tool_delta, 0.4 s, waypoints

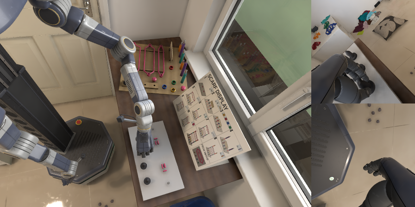R -426 1192 195, -76 58 29, 41 78 -48, 96, tips 15 -12 123, 21 106 124, 4 106 125, -13 107 122, -28 104 102. L 27 856 250, 1 100 -2, -9 2 100, 10, tips 15 -34 125, 21 -60 126, 3 -59 126, -13 -53 122, -28 -56 110. Base. Camera 1656, 10 85 52, 99 -12 0

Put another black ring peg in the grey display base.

R500500500t500500500 L500500510500500500490t500491498i500505498m501506498r500500500l500500500 B500500500
